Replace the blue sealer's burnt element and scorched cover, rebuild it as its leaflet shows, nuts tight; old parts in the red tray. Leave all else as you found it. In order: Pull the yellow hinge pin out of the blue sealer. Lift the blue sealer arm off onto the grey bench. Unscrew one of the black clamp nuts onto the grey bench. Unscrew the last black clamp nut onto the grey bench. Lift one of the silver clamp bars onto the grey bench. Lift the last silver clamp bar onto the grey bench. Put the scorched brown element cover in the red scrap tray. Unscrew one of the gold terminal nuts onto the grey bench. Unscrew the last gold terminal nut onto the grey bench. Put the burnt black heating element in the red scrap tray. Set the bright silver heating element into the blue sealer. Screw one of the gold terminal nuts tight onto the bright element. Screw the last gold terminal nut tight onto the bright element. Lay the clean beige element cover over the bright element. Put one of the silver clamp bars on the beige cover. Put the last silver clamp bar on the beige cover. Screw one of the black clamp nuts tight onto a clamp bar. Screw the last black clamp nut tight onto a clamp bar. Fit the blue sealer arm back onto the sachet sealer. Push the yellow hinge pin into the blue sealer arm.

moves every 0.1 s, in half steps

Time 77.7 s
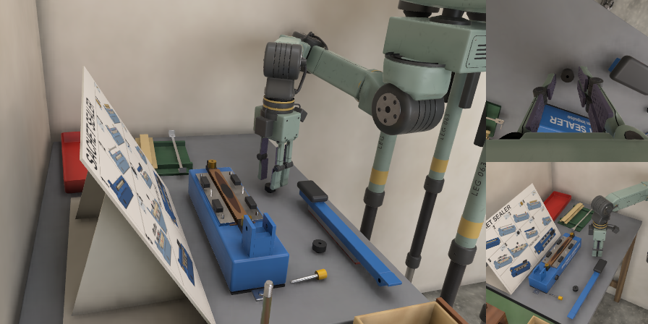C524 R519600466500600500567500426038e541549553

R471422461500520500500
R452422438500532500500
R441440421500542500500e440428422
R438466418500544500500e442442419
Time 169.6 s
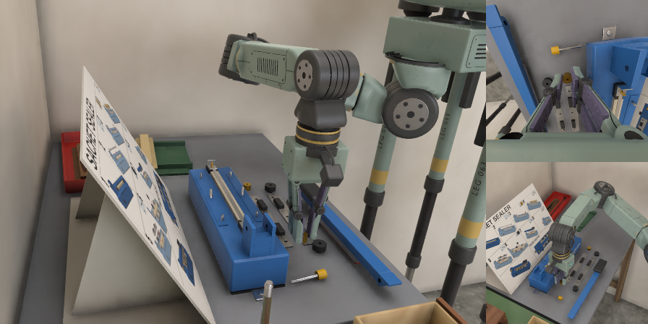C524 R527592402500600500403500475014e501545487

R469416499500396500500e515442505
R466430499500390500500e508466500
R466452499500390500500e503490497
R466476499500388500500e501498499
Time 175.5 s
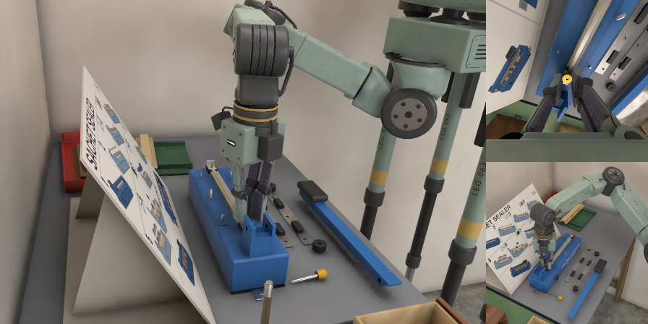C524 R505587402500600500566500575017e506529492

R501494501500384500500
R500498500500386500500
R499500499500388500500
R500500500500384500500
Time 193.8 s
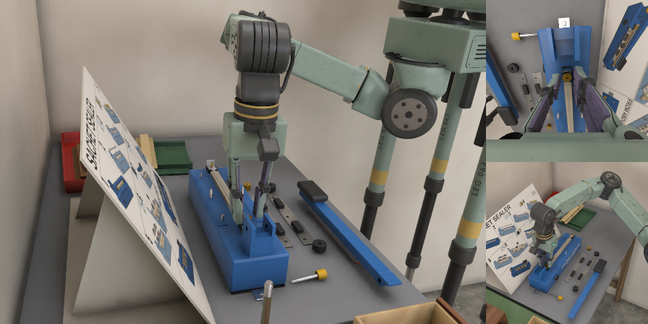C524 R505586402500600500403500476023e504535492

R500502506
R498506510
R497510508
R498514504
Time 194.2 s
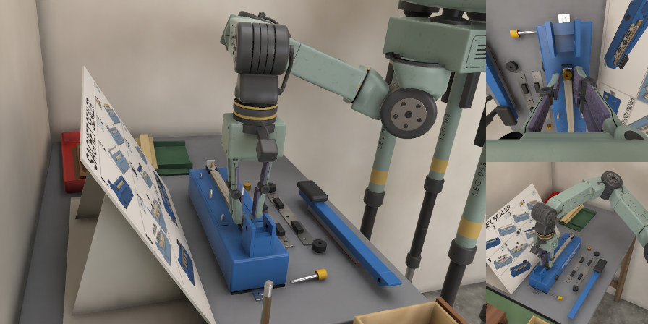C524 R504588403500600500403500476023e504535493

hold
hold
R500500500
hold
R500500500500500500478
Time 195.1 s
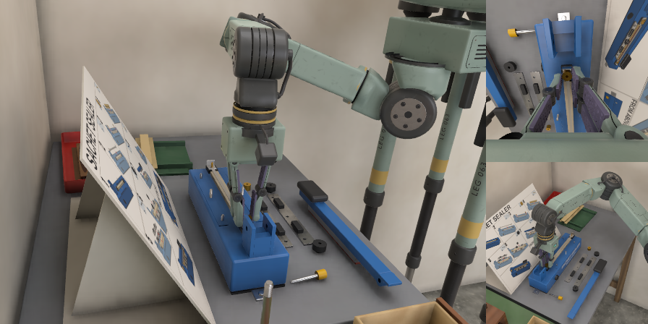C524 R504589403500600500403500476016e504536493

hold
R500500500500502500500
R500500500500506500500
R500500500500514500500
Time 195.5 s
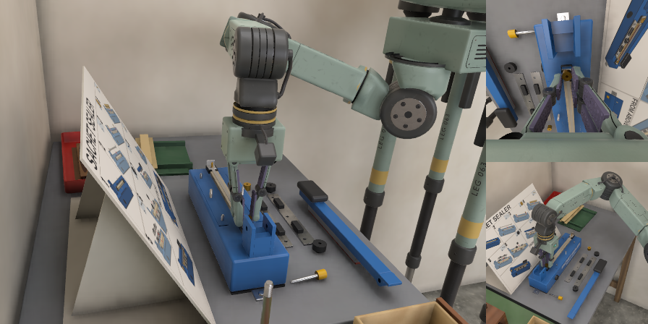C524 R504589403500600500403500478016e504536493

R501500501500528500500
R503500500500540500500
R503500500500538500500
R501500499500530500500
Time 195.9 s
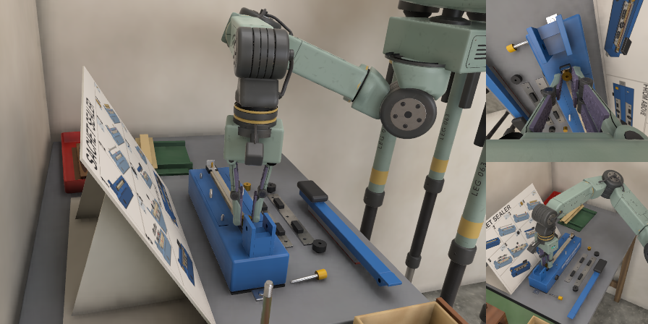C524 R505589403500600500400500503016e505533494

R500500500500520500500
R500500500500512500500
hold
hold
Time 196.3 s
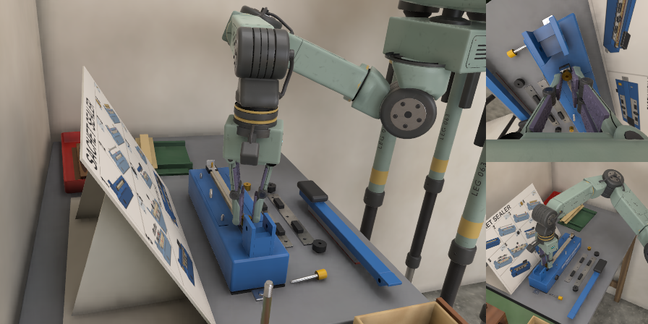C524 R505589403500600500401500510016e505532494

R500500500500502500510
R500500500500502500507
hold
hold
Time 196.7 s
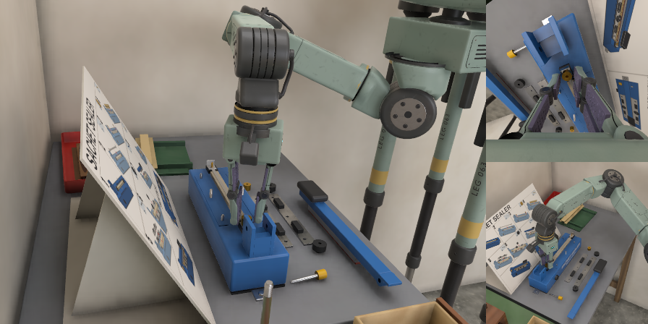C524 R505589403500600500401500511023e505532494

R500498500
R500488500
R500474503
R500466511500494500500
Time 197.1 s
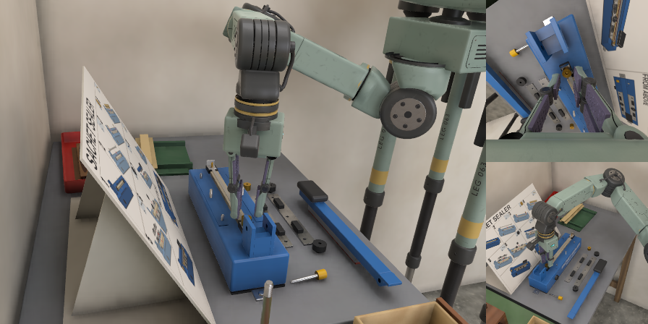C524 R505585404500600500401500511023e506531494

R501464527500484500500
R500476555500468500500
R504492582500454500500
R503500608501440499500
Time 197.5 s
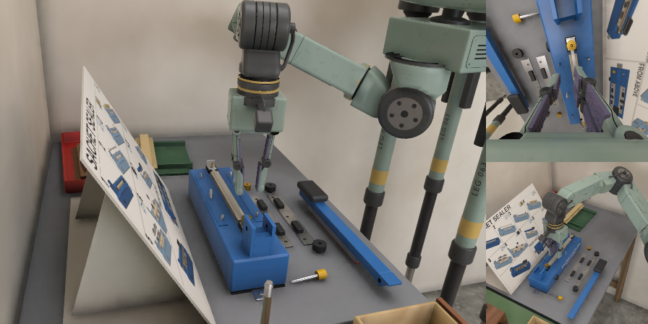C524 R505581417499600500401499484023e508532505

R503500622501432499500
R503500633501428499500e551532620
R504500634501426499500e575504622
R505504630501428499500e585504615
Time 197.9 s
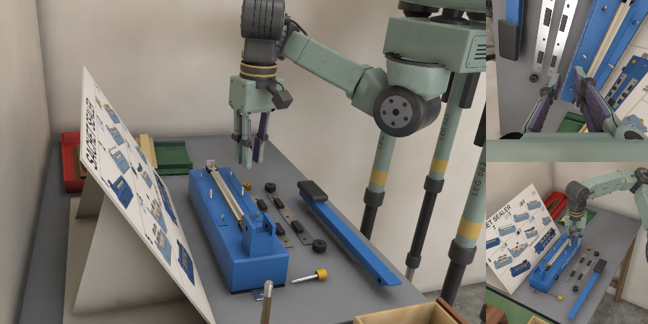C524 R506581445499600500423499436023e520538530

R506512622501432499500e590508603
R502534603501442499500e579520582
R501554576501458499500e567512558
R500572547501474499500e543520539
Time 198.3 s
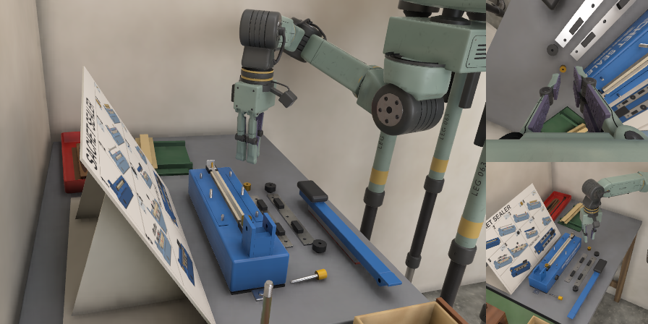C524 R507589465500600500452500412023e537541548

R501574521501488499500e515528519
R501562507
R501536501
R500516500
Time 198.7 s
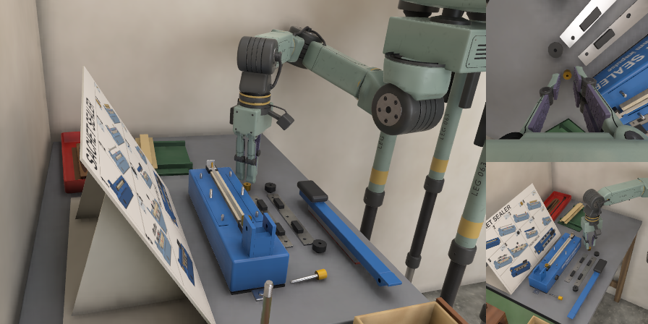C524 R507600467501600500455500411023e539546551

R500504500
hold
hold
hold
R497512500
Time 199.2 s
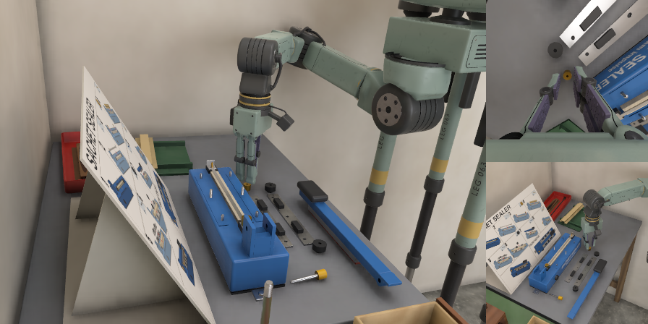C524 R507601467500600500455500411023e539547551

R497524500
R497524500
R500514500
R500506500
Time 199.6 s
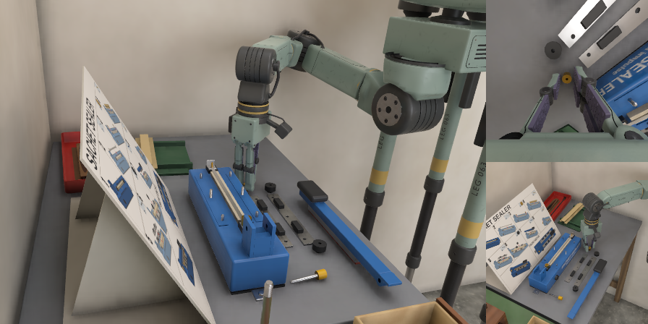C524 R507605467501600500455500411023e538549551

hold
hold
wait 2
R500500500501500501489
hold
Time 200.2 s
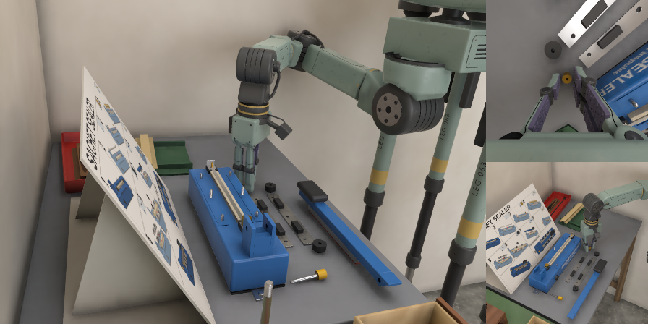C524 R507605467500600501455500411021e538549551

hold
hold
hold
hold
R500492500500500500496
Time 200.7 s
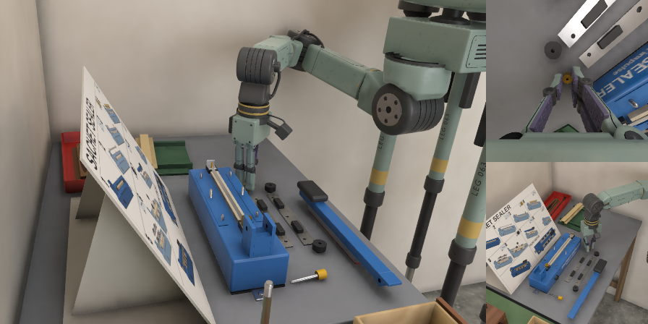C524 R507605467500600501455500411015e538548551

R500478500
R500456500500498500500
R499434499500494500500
R490420493500480500500
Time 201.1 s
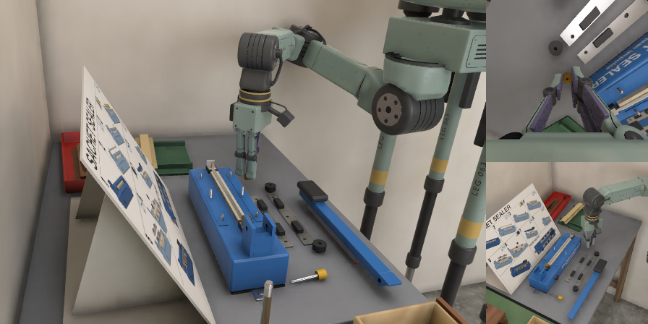C524 R507596467499600501457500410014e539544550

R478418485499460499500
R465430478500434497500e472464468
R453452471501410499500e463472461
R446474466500396500500e461478459
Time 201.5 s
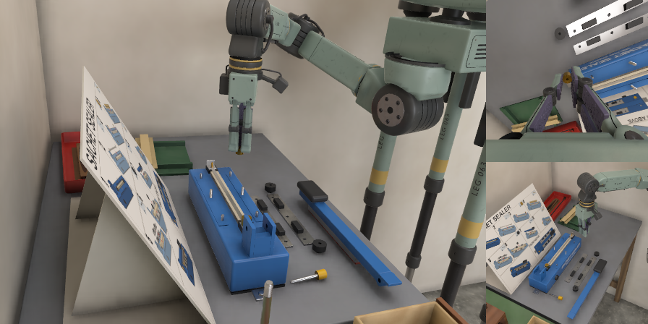C524 R500582462500600501501501400014e533538544

R444492468499396501500e461496462
R451498472499408501500e461510465
R462502475499426501500
R476504484500452503500
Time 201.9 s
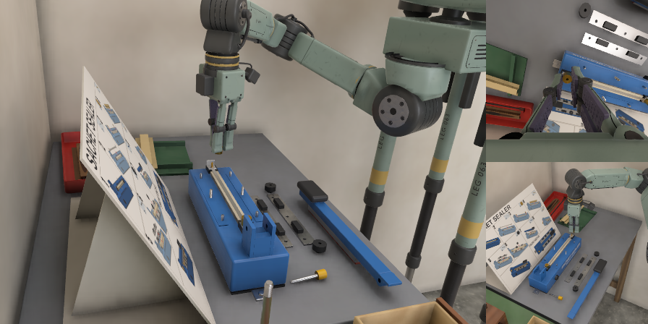C524 R490581456501600500563500422014e525540537

R487508493500476503500
R496516498500490500500
R499522499
R500520500
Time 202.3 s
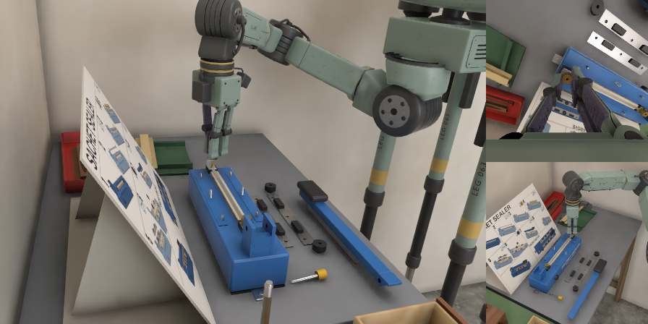C524 R488584455500600500572500430014e523542536

R500510500
hold
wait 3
R500502500
R500504500
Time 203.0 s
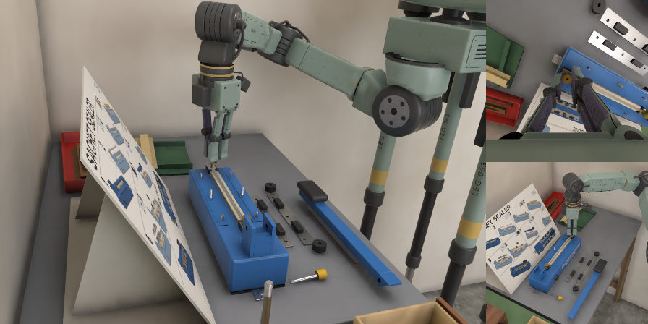C524 R488585455500600500571500430014e523543536

R499508501
R499510501
R500510500
R500506500
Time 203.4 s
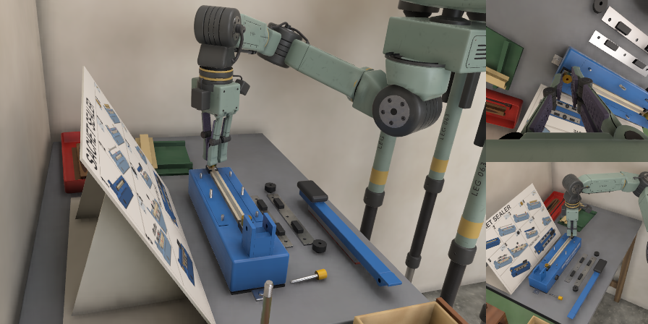C524 R488587455500600500571500430014e523544536

R500504500
hold
hold
R500502500500550500500
R500502500500600500500
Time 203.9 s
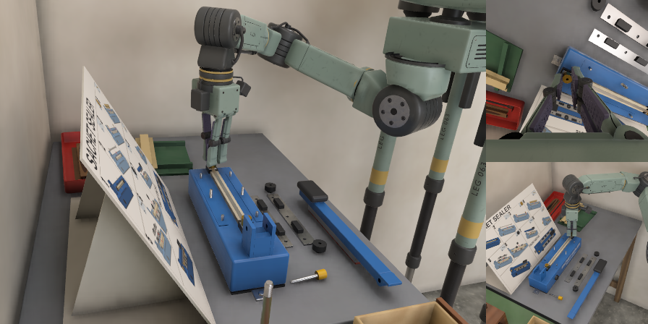C524 R488587455500600500561500421014e523543536

R500502500500620500500
R500500500500618500500e517454500
R500500500500618500500
R500500500501622501500
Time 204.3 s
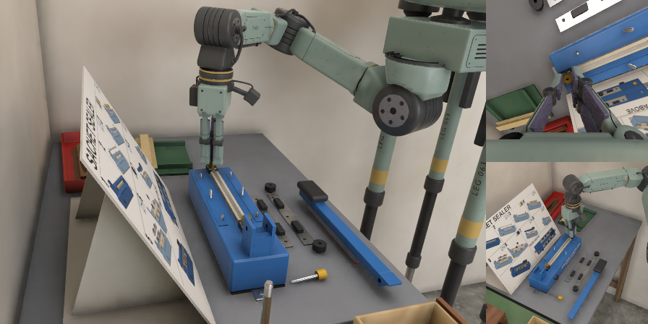C524 R488587455500600500478500403014e527534536

R500500500501620501500e506486497
R500500500500622500500
R500500500500620500500e499504501
R500500500501622501500e499502501
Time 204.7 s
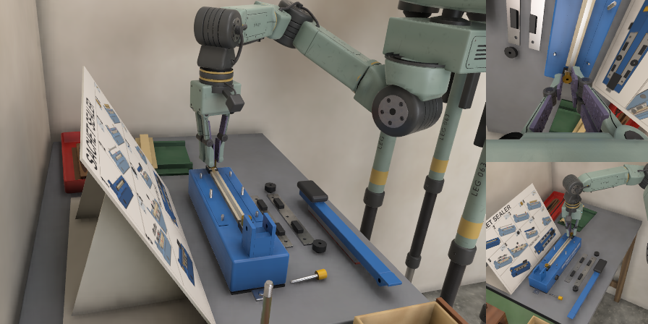C524 R488587455500600500410500456014e528531536

R500500500500620500500e497506500
R500500500499620501500e504492499
R500500500501622501500e499504501
R499500501501620501500e500498500
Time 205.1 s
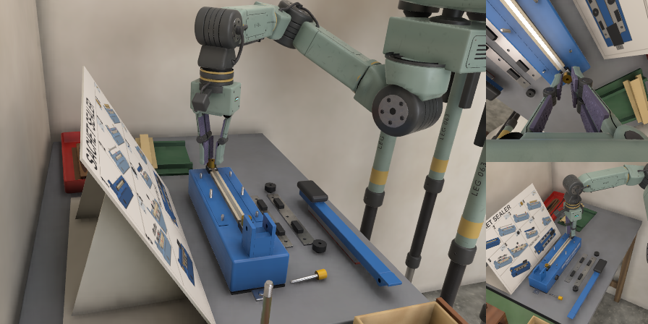C524 R488587455500600500409500542014e528531536

R499500501500622500500e499504501
R499500501500622500500e503494500
R500500500500622500500e499506501
R500500500501620501500e503496500
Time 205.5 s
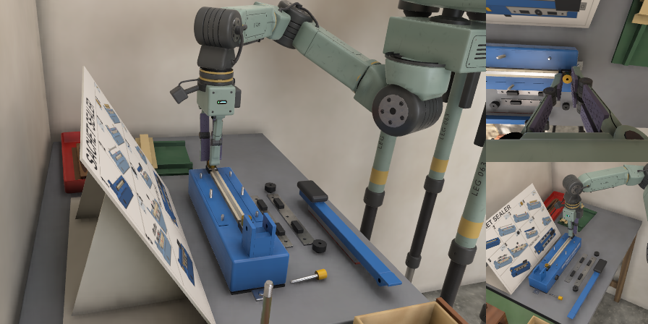C524 R488587455500600500476500597014e528532536

R500500500501620501500e500500500
R500500500500620500500e503494500
R501500501500622500500e499504501
R501500501500620500500e500500500
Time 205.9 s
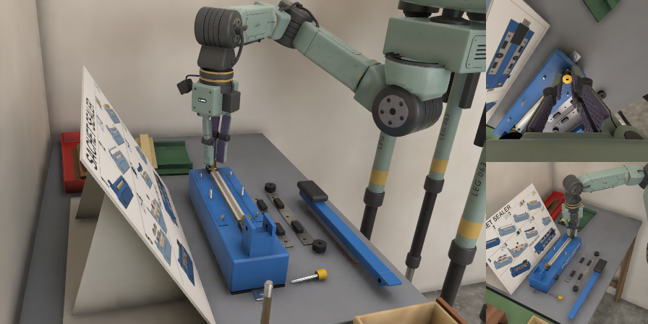C524 R488587455499600500561500579014e528531536

R501498501500620500500e499504501
R501498501500612500500e501496499
R501498501500572500500
R501498501500526500500
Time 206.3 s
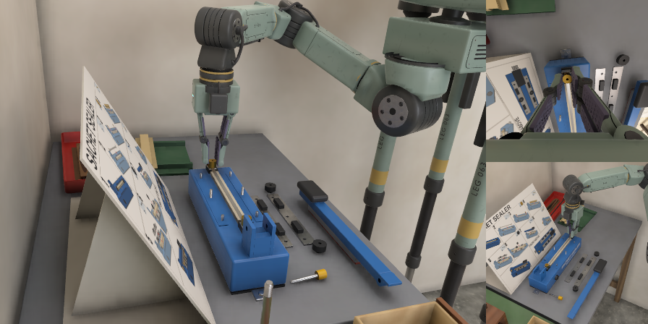C524 R488588455499600500599501517014e528530536

hold
hold
R500496500500450500510
R500494500501402499508
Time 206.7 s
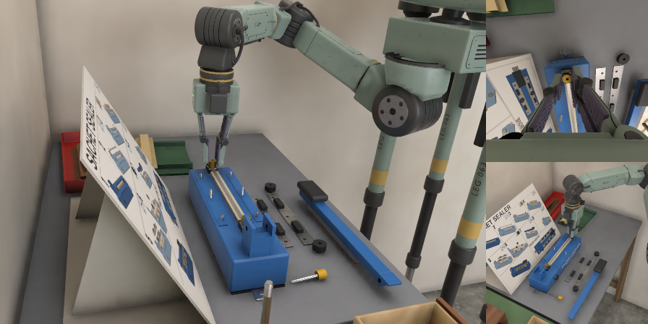C524 R488587455499600500598501518015e528531536

R500496500501382499500
R501500499499384499500
R501500499499386499500e483544500
R500500500500386500500e490522498
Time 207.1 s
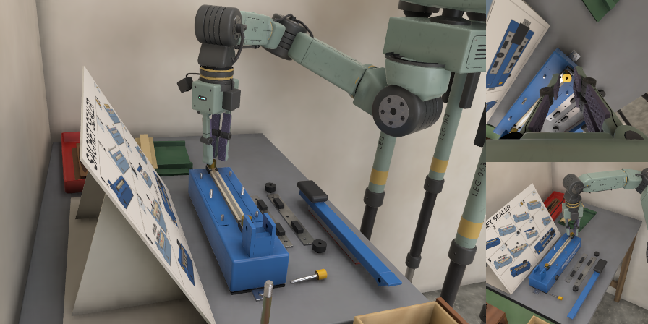C524 R488587455500600500543500590022e525540537

R500500500500384500500e499506501
R500500500500386500500e500502500
R500500500500384500500e501494499
R500500500500384500500
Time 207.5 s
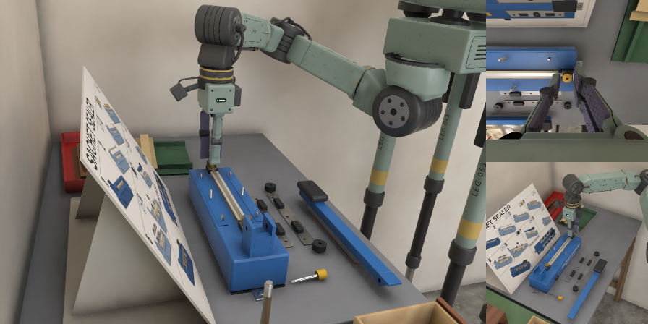C524 R488587455500600500460500592022e524540536

R500498500500384500500e500498500
R500500500500386500500e500500500
R500500500500386500500e501498501
R500500500500386500500e501494499
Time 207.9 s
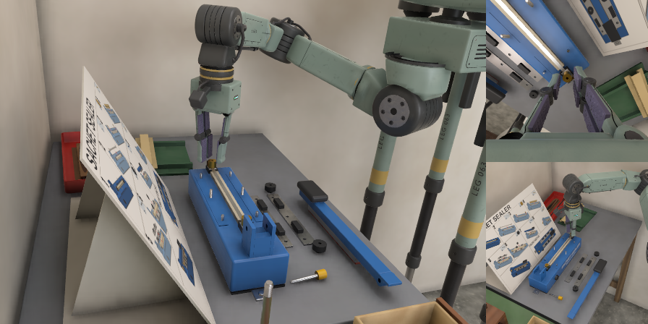C524 R488586455500600500404500529022e524541536

R500500500500386500500
R500498500500386500500e501494499
R500500500500384500500
R501498501500386500500e501500501
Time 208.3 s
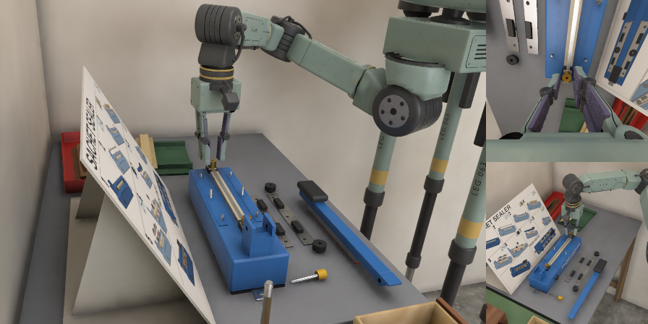C524 R488586455499600500414500449022e524541536

R500500500500384500500e501500501
R500500500501384499500e499498499
R500500500501386499500e500492497
R500500500500384500500
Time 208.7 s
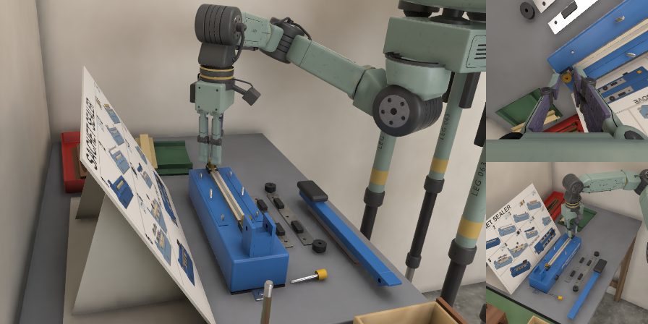C524 R488586455500600500482500402022e524540536

R500498500500384500500e504492502
R500500500500386500500
R500498500500384500500e493518498
R500500500500392500500
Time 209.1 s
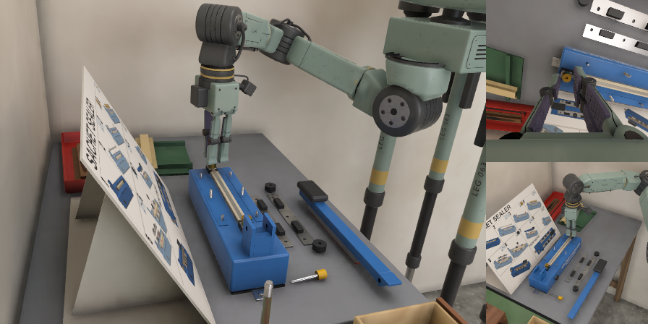C524 R488586455500600500562500422022e524542536

R500500500500432500500
hold
hold
hold
R499500499500500500490
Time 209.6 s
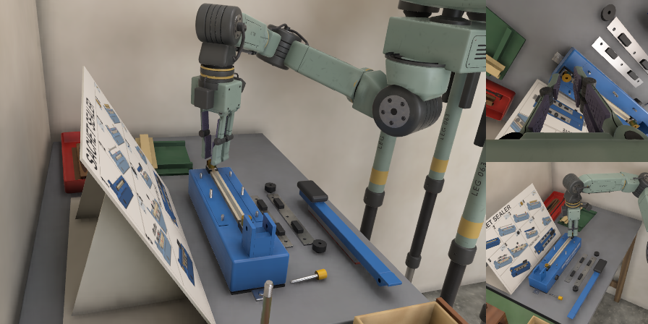C524 R488586455500600500583500444022e523545536

hold
hold
hold
hold
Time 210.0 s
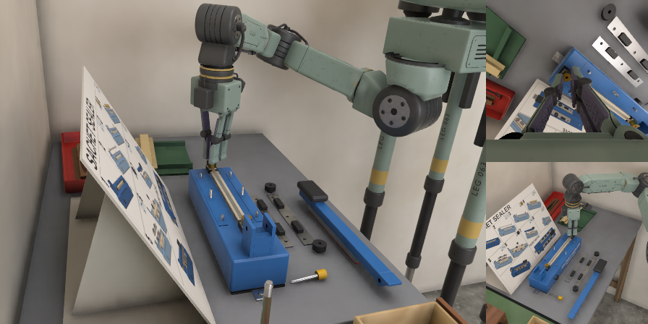C524 R488586455500600500583500444013e522545536

hold
R500504500
R500512500
R499514501501526499500
R500512500501572499500
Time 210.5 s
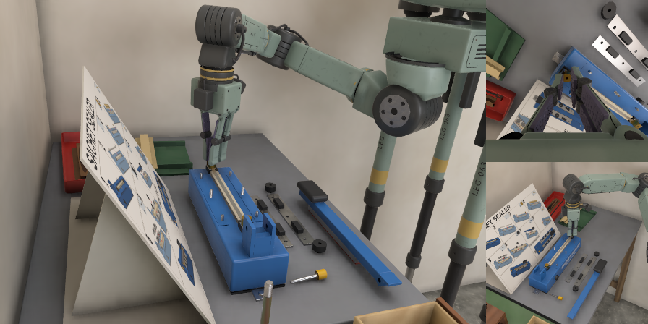C524 R488587455499600500579500438012e522545536

R500512500500606500500
R500512500500618500500e515464505
R500512500500620500500e516460502
R500512500499622499500e517460500
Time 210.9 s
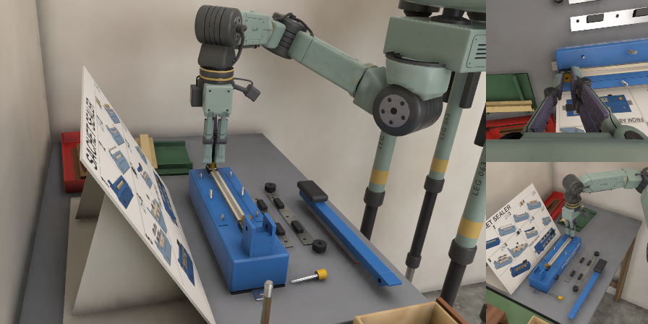C524 R488587455499600501509501400012e525537536

R500512500499622499500
R500512500500620500500e510476499
R500512500500620500500e503494500
R500512500500618500500e501502501
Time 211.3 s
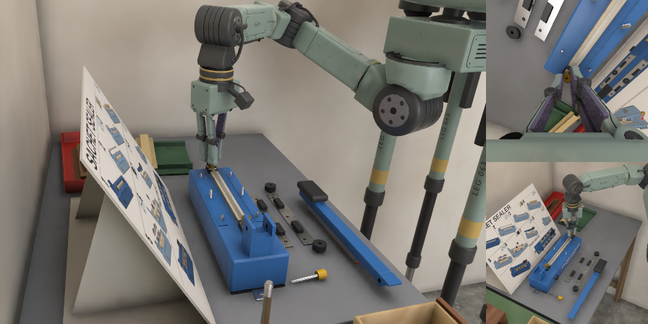C524 R488587455499600501429500430012e528531536

R500512500500622500500e500506503
R500512500500622500500e500506503
R500512500500620500500e498508504
R500512500500620500500e500506503
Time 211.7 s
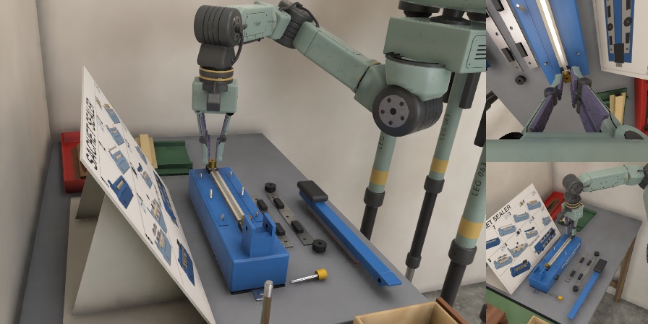C524 R488587455500600501400500510012e528531536

R500512500500622500500e500506503
R499512499500620500500e500504503
R499512499500620500500e499504501
R499512499501622501500e499504501
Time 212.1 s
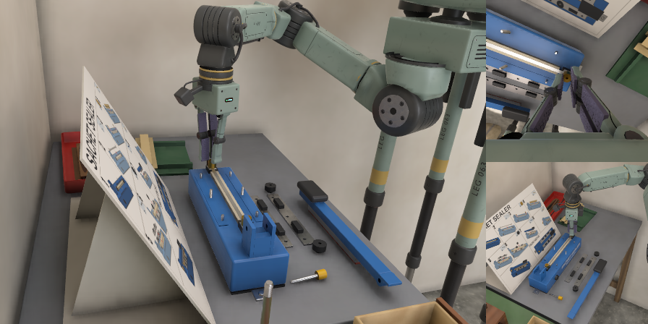C524 R488587455500600500445500583012e528531536

R499512499501622501500e497506500
R499512499500622500500e499504501
R499512501500620500500e499506501
R499512501500622500500e500502500
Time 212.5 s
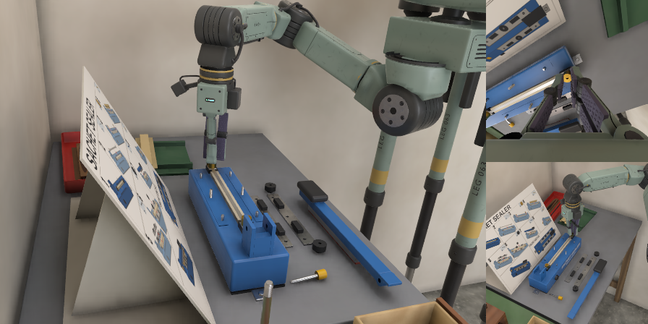C524 R488587455500600500518500598012e528531536

R499512501500622500500e497508500
R499512501500622500500e501496499
R499512501501622499500e497504500
R500510500501620499500e501496499
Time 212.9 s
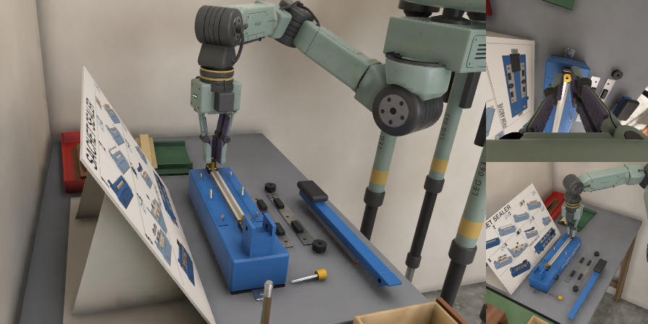C524 R488587455500600500593500538012e528531536

R500510500500594500500e506486497
R500510500500550500500
hold
hold
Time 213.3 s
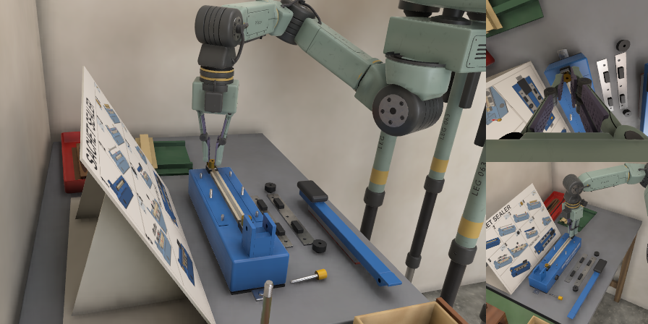C524 R488587455499600500600501497012e529528536

R500504500
R500496500501492499500
R500496500501452499500
R500496500500408500500
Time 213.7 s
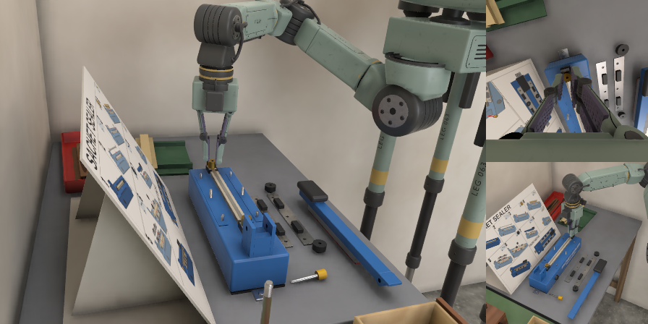C524 R488586455500600501599500512012e528529535

R500500500499386499500
R500500500499380499500
R500502500500380500500e483548502
R500502500500384500500e487534501
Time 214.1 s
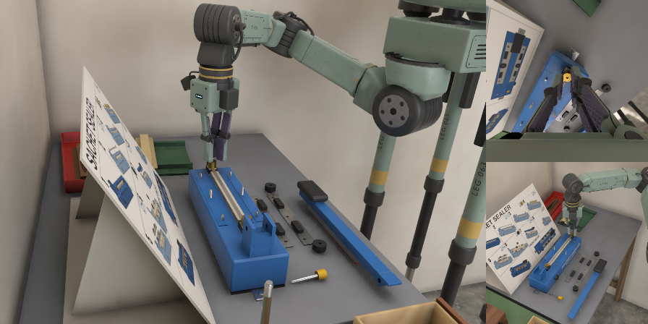C524 R488586455500600500565500576012e525538536

R500500500500380500500e497508500
R500500500500382500500
R500500500500380500500e501494499
R500502500500382500500
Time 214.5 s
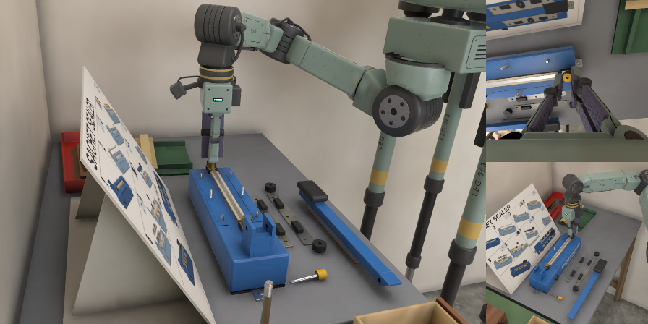C524 R488586455500600500483500599013e524540536

R501500501500382500500e503494500
R500500500499380499500e500500500
R499500501500380500500e500498500
R500500500500382500500e500498500
